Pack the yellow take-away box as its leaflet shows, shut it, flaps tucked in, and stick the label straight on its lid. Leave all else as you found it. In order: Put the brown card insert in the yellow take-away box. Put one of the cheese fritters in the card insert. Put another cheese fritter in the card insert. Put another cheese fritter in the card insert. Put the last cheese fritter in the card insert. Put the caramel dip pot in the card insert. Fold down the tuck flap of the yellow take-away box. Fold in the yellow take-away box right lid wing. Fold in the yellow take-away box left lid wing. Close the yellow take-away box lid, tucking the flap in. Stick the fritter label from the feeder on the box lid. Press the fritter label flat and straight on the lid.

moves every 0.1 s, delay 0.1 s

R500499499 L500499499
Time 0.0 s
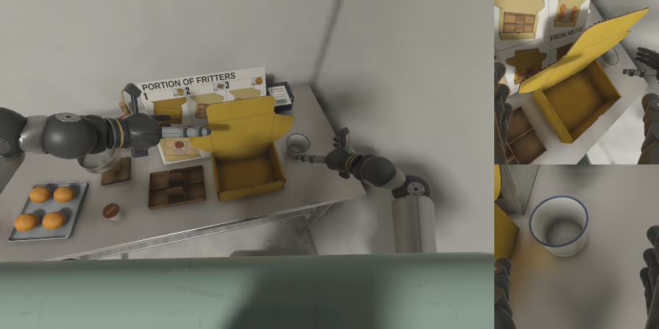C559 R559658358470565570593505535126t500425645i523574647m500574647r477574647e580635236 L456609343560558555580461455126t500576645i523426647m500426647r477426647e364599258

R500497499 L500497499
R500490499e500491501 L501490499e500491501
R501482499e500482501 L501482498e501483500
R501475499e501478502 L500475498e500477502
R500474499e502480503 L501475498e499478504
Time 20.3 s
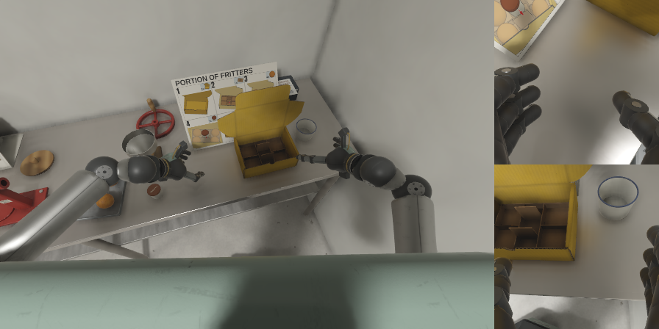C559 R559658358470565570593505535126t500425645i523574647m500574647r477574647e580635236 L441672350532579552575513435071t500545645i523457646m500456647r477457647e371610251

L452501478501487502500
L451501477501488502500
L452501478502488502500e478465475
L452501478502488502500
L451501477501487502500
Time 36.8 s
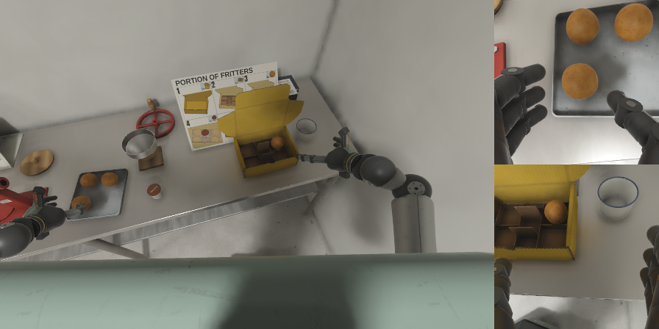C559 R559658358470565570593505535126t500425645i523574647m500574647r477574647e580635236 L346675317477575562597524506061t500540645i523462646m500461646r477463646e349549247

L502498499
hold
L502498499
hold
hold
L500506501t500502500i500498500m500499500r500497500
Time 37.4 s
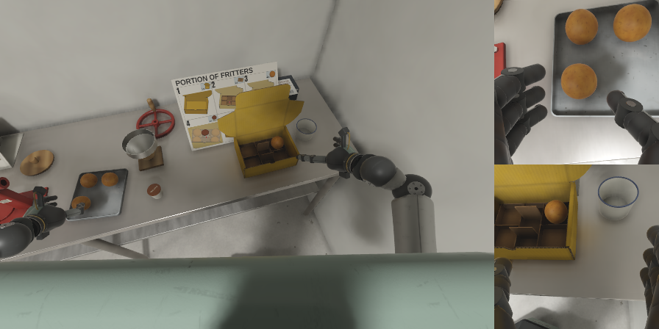C559 R559658358470565570593505535126t500425645i523574647m500574647r477574647e580635236 L346675317477575562597524506061t500540645i523462646m500461646r477463646e349549247

L498514503
L497520505
L496523506
L497523508
L497520509
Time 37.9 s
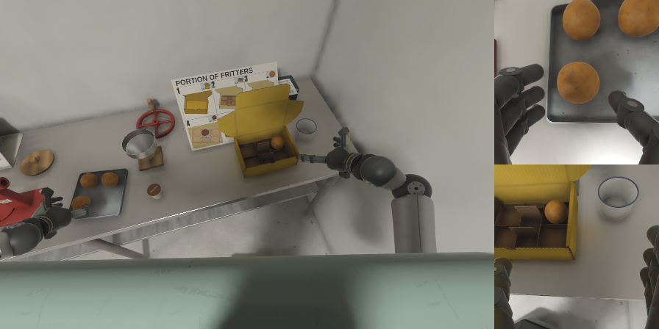C559 R559658358470565570593505535126t500425645i523574647m500574647r477574647e580635236 L345684319478575562597524506063t500541645i523461646m500461646r477460646e350559244

L497515509
L498510506
L500505502
hold
hold
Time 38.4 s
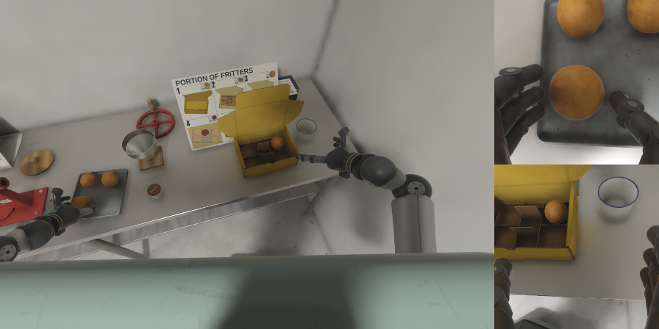C559 R559658358470565570593505535126t500425645i523574647m500574647r477574647e580635236 L343692323478575562597524505063t500541645i523460646m500461646r477460646e351570241

Lt500498499i500502500m500502500r500502500
Lt500495499i500505500m500505500r500505500
Lt500491500i500509500m500509500r500509500
Lt500495500i500505500m500505500r500506500
Lt500495500i500505500m500505500r500505500
Lt500501500i500505500m500499500r500504500
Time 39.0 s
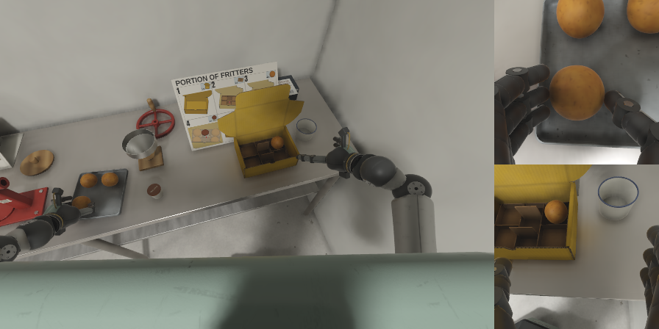C559 R559658358470565570593505535126t500425645i523574647m500574647r477574647e580635236 L343692323477575562597524505053t500536645i523467646m500466646r477467646e351570241

Lt500497500i500501500m500502500r500501500
Lt500492499i500503500m500504500r500502500
Lt500486497i500504499m500507499r500504499
Lm500508499
L501497499t500488497i500506499m500512498r500506499
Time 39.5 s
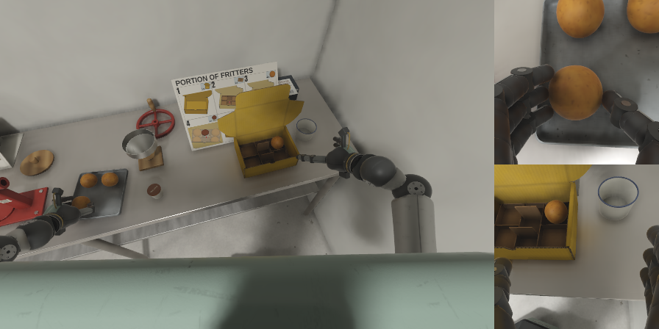C559 R559658358470565570593505535126t500425645i523574647m500574647r477574647e580635236 L343692323478575562597524505050t500533645i523471646m500465647r477470646e351570241

L501488498t500489498m500514498
L502476497i500506499r500504500
L504467497500502501500t500489498m500514498
L508464497500504502500t500488498r500503500
L514471500499510503500
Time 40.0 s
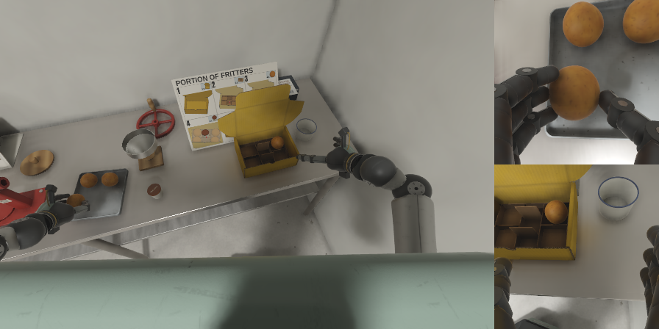C559 R559658358470565570593505535126t500425645i523574647m500574647r477574647e580635236 L344681322478575562597526504045t500530644i523475646m500467647r477475646e349555245

L521481504498516505500t500492499i500501500m500509499r500501500
L529489506498520507500t500495499i500500501m500508499r500499500
L537494509498522508500t500497500i500499501m500507499r500498501
L544495511498522508500t500499500i500498501m500506499
L547495512498521508500t500500499i500498500m500505499r500498500
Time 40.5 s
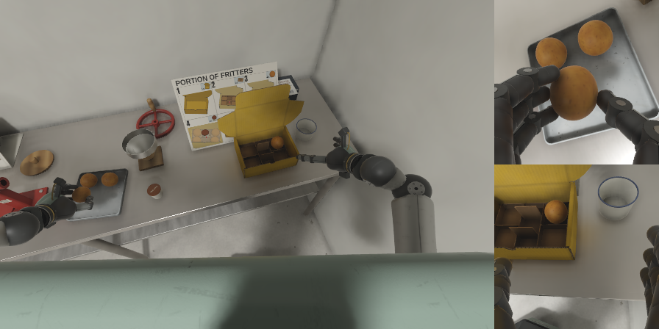C559 R559658358470565570593505535126t500425645i523574647m500574647r477574647e580635236 L359674326490575565589536471044t500529645i523475646m500467647r477475646e349551246

L551495513499520508500t500500499r500498500
L552495513499519507500
L552495513498518506500t500499500
L552495514498517506500t500495500i500501500m500506499r500501500
L552495514498516505500t500492499i500503500m500508499r500503500
